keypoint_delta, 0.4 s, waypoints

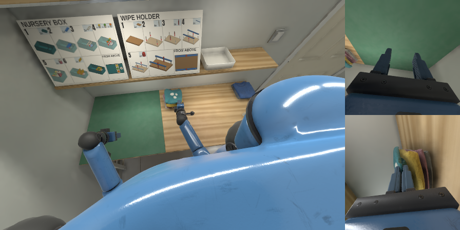R 55 760 548, -4 37 93, 1 93 -37, 7. L -352 665 231, -7 91 40, -99 0 -16, 52. Base. Camera 856, 0 87 49, 100 0 0

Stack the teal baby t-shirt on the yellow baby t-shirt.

R521495504478498498480490502 L500500500 B500500500
